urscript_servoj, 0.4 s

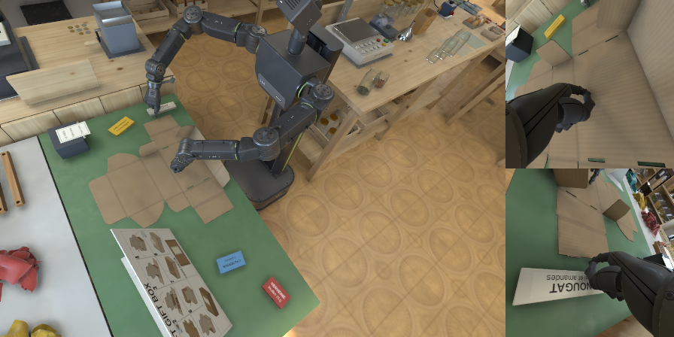R joints 87 63 -113 86 102 -38 -34, 532 -350 18, -5 -19 -98, 67 72 -17, 0, tips 28 66 79, 24 92 102, 4 34 53, -8 32 49, -18 31 46. L joints 84 14 -106 57 102 -57 -24, 596 54 29, -15 31 -94, -41 85 34, 0, tips 28 -65 80, 24 -93 102, 4 -34 54, -8 -31 49, -19 -32 46. Torso joints 693. Base. Camera 842 604 1036, -43 -34 -84, -79 59 16
servoj([1.5196, 1.0983, -1.9698, 1.4972, 1.7739, -0.6711, -0.5869]) # right
rq_move(255) # right
set_thumb([0.028, 0.066, 0.079]) # right
set_index([0.024, 0.092, 0.102]) # right
set_middle([0.004, 0.034, 0.053]) # right
set_ring([-0.008, 0.032, 0.049]) # right
set_little([-0.018, 0.031, 0.046]) # right
servoj([1.4650, 0.2422, -1.8453, 0.9948, 1.7753, -0.9913, -0.4230]) # left
rq_move(255) # left
set_thumb([0.028, -0.065, 0.080]) # left
set_index([0.024, -0.093, 0.102]) # left
set_middle([0.004, -0.034, 0.054]) # left
set_ring([-0.008, -0.031, 0.049]) # left
set_little([-0.019, -0.032, 0.046]) # left
set_torso([0.693])
set_base([0.000, 0.000, 0.0000])

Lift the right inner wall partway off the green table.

servoj([1.4579, 1.0880, -1.9159, 1.4585, 1.8983, -0.6577, -0.6922]) # right
set_index([0.025, 0.092, 0.102]) # right
servoj([1.4503, 0.2029, -1.8624, 0.9366, 1.7729, -1.0217, -0.4359]) # left
set_index([0.025, -0.097, 0.100]) # left
set_middle([0.005, -0.033, 0.054]) # left
set_little([-0.018, -0.031, 0.047]) # left
set_torso([0.692])
set_base([0.000, 0.000, 0.0003])
